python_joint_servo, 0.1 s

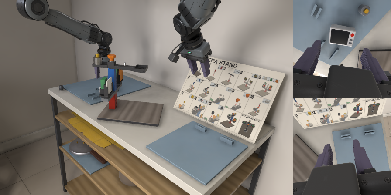R joints -11 65 -43 119 -2 -48 73, 351 -311 278, 53 0 -85, 0 -100 0, 43. L joints -14 0 3 85 -3 -71 25, 317 261 109, 0 0 -100, 42 -91 0, 83. Torso joints 761. Base. Camera -359 -756 511, 65 65 -39, 72 -69 4
right.servo_j([-0.193, 1.129, -0.747, 2.084, -0.031, -0.829, 1.273])
right.gripper.move(0.043)
left.servo_j([-0.248, 0.004, 0.047, 1.479, -0.054, -1.233, 0.437])
left.gripper.move(0.083)
torso.move(0.761)
base.move(0.000, 0.000, 0.000)

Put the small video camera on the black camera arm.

right.servo_j([-0.193, 1.130, -0.747, 2.084, -0.032, -0.828, 1.274])
left.servo_j([-0.223, 0.003, 0.059, 1.422, -0.058, -1.200, 0.435])
